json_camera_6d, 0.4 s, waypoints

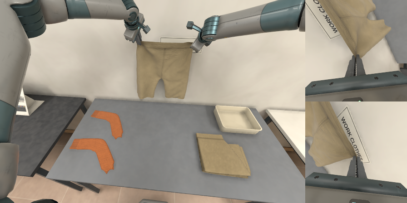R 254 -342 712, 9 -24 97, 57 -79 -24, 3. L -80 -366 735, 8 2 100, -44 90 2, 4. Base. Head 6 45. Camera 1659, 0 -71 -71
{"right": {"position": [0.254, -0.342, 0.712], "rotation": [-0.818, -0.571, -0.069, 0.569, -0.785, -0.244], "gripper": 0.003}, "left": {"position": [-0.080, -0.366, 0.735], "rotation": [0.894, 0.441, -0.075, -0.441, 0.897, 0.018], "gripper": 0.004}, "base": [0.000, 0.000, 0.000], "head": [0.099, 0.780]}

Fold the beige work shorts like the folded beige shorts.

{"right": {"position": [0.256, -0.347, 0.713], "rotation": [-0.819, -0.569, -0.080, 0.568, -0.782, -0.257], "gripper": 0.005}, "left": {"position": [-0.079, -0.370, 0.738], "rotation": [0.895, 0.441, -0.072, -0.440, 0.898, 0.028], "gripper": 0.006}, "base": [0.000, 0.000, 0.000], "head": [0.099, 0.781]}
